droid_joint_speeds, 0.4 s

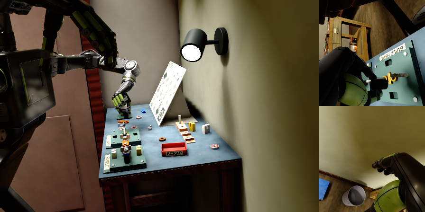R joints 130 75 -88 82 -90 95 -173, 441 -487 417, -1 0 -100, 100 0 -1, 96, tips 15 -12 123, 21 106 124, 4 106 125, -13 107 122, -28 104 102. L joints 77 77 -87 108 131 -75 -131, 354 257 111, 30 -40 -87, 79 61 0, 7, tips 15 -30 124, 16 -61 126, 7 -44 66, -10 -41 59, -21 -41 54. Torso joints 443. Base. Camera 613 -960 459, -8 96 -26, 99 6 -8

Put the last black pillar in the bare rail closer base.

[0.00, 0.00, 0.00, 0.00, 0.00, 0.00, 0.00, 0.00, 0.000, 0.000, 0.000, 0.000, 0.000, 0.000, 0.000, 0.000, 0.000, 0.000, 0.000, 0.000, 0.000, 0.000, 0.000, -0.04, 0.06, 0.00, 0.05, -0.01, -0.04, -0.12, 1.00, 0.000, 0.000, 0.000, 0.000, 0.000, 0.000, 0.000, 0.000, 0.000, 0.000, 0.000, 0.000, 0.000, 0.000, 0.000, 0.000, 0.000, 0.000, 0.000]
